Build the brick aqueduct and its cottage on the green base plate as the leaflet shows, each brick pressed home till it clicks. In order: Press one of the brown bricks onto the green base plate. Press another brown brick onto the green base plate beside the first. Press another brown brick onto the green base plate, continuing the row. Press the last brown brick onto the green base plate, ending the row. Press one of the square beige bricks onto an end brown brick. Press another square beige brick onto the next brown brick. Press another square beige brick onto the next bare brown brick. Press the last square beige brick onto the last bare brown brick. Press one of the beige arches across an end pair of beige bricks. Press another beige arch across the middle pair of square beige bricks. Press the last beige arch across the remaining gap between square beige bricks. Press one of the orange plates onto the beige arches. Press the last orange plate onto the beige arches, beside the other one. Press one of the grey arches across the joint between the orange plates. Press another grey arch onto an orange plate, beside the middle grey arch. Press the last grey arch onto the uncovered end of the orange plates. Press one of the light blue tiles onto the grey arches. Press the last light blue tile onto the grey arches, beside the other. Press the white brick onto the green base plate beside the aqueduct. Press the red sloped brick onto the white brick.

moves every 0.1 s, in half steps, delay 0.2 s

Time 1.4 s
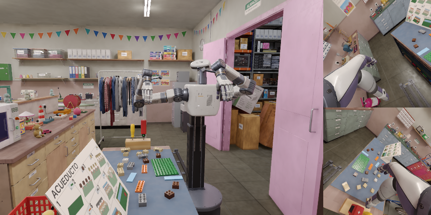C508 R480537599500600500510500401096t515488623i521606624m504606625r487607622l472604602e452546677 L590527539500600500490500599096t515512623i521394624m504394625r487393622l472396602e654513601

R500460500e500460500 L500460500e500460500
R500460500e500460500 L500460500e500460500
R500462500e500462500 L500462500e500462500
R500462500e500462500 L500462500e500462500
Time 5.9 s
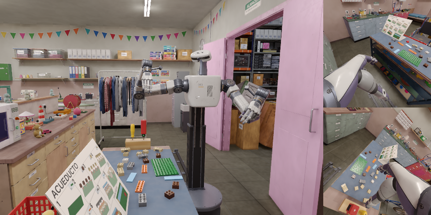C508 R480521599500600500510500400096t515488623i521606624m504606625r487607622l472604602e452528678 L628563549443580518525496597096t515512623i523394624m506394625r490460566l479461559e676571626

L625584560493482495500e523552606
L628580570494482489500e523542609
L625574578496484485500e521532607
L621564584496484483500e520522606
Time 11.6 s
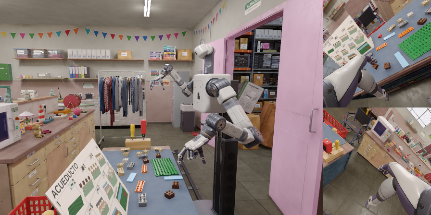C508 R494521713500600500402500482096t515488623i521606624m504606625r487607622l472604602e568528748 L535599471500600500599500515096t515512623i523394624m506394625r490460566l479461559e625581513

B500508473
B500506480
B500504487
B500502494
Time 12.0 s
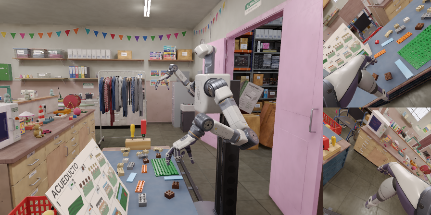C508 R504521718500600500400500491096t515488623i521606624m504606625r487607622l472604602e582528745 L523599473500600500600500505096t515512623i523394624m506394625r490460566l479461559e615581506

hold
hold
hold
hold
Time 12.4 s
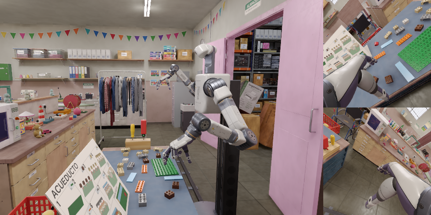C508 R506521719500600500400500493096t515488623i521606624m504606625r487607622l472604602e586528745 L520599474500600500600500504096t515512623i523394624m506394625r490460566l479461559e613581505

E502500
E517503
E543508
E576513
E607519
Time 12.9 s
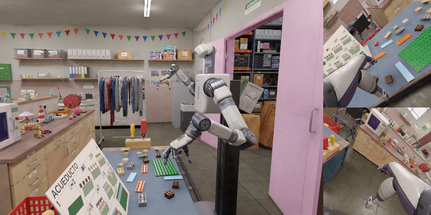C508 R506521719500600500400500493096t515488623i521606624m504606625r487607622l472604602e586528745 L521599474500600500600500504096t515512623i523394624m506394625r490460566l479461559e613581505

E631523
E646526
E652527
E647526
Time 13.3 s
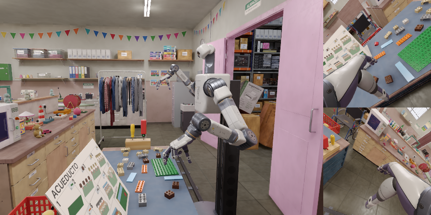C508 R506521719500600500400500493096t515488623i521606624m504606625r487607622l472604602e586528745 L521599474500600500600500504096t515512623i523394624m506394625r490460566l479461559e613581505

E631523
E607519
E574513
hold
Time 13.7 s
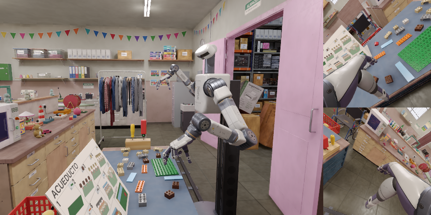C508 R506521719500600500400500493096t515488623i521606624m504606625r487607622l472604602e586528745 L521599474500600500600500504096t515512623i523394624m506394625r490460566l479461559e613581505

hold
hold
hold
hold
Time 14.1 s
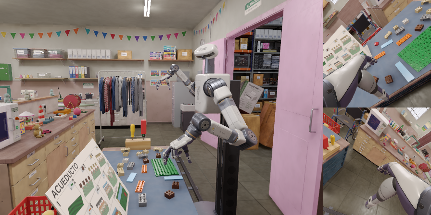C508 R506521719500600500400500493096t515488623i521606624m504606625r487607622l472604602e586528745 L521599474500600500600500504096t515512623i523394624m506394625r490460566l479461559e613581505

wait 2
L500492500t500491501i501513501m500509500
L500484500t500488501i501515501m500512500
L500478500t500487501i500513500m500512500
L500482500t500488500i500511500m500512500
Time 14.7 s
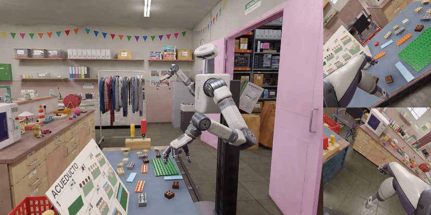C508 R506521719500600500400500493096t515488623i521606624m504606625r487607622l472604602e586528745 L521598474500600500600500504092t515507624i524402626m506399625r490460566l479461559e613581504

L497496498500502500500t500487500i500512500m500512500
L496510495500504500500t500488500i500512500m500512500
L496522495500506500500t500488500i500505500m500512500
L496528495500506500500t500496500i500505500m500505500
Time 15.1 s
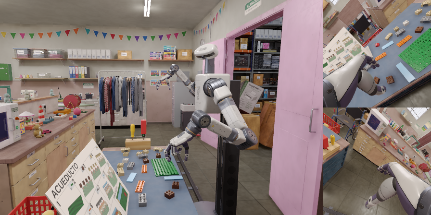C508 R506521719500600500400500493096t515488623i521606624m504606625r487607622l472604602e586528745 L520595474500600500600500503060t515491624i524418625m506414625r490460566l479461559e612580503

L495534494500508500500t500497500i500503500m500505500
L495538494500508500500t500501500i500501500m500501500
L495542494500508500500t500494499i500502499m500504499r500500499
L495542494500508500500t500498500i500501500m500501500r499500500
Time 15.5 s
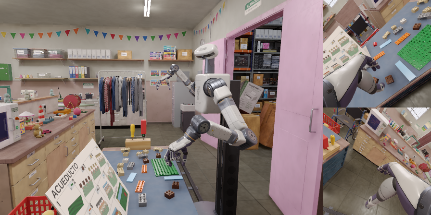C508 R506521719500600500400500493096t515488623i521606624m504606625r487607622l472604602e586528745 L519602473500600500600500497045t515484624i524424625m506423625r490460566l479461559e612580503

L495540494500508500500t500495500i500503500m500503500r500500499
L495536497500508500500t500501500i500499500m500499500r500500501
L497530498500506500500t500501500i500499500
L498528499500504500500
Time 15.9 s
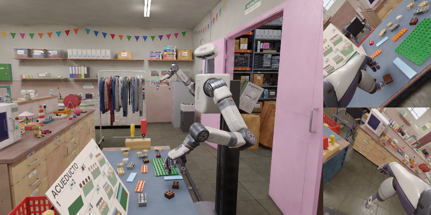C508 R506521719500600500400500493096t515488623i521606624m504606625r487607622l472604602e586528745 L518610471500600500600500492039t515480624i524426625m506426625r490460566l479461559e612581504

L501522498
L501518498500502500500
L500514500r500500499
L500512500
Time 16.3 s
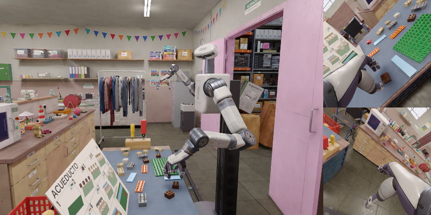C508 R506521719500600500400500493096t515488623i521606624m504606625r487607622l472604602e586528745 L518616471500600500599500489042t515482624i524425625m506424625r490460567l479461559e611581504

hold
hold
hold
L501516503499500502500
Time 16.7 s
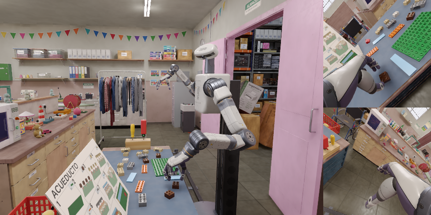C508 R506521719500600500400500493096t515488623i521606624m504606625r487607622l472604602e586528745 L518618471500600500599500488042t515482624i524425625m506424625r490460566l479461559e611582505

L501532506
L502536504t500495500i500502500m500502500
L500530500t500498500
L500520500t500494499i500503500m500503500
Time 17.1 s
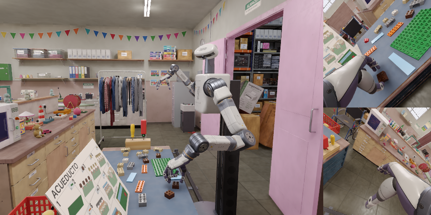C508 R506521719500600500400500493096t515488623i521606624m504606625r487607622l472604602e586528745 L518622472500600500599500488042t515482624i524425625m506424625r490460566l479461559e611583506

Lt500501500i500499500m500499500
Li500500501m501500500
Lt500498500i500504500m501504500
Lt500496500m500504500
Li500507499m500504500
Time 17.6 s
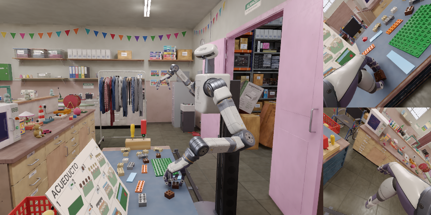C508 R506521719500600500400500493096t515488623i521606624m504606625r487607622l472604602e586528745 L518625472500600500599500488038t515479624i524426625m506426625r490460566l479461559e611583508

Lt500497500i500505500m500504500
Lt500502500i500499500m500504500
Li500499500m500504500
Lt500494499i499504499m500501499
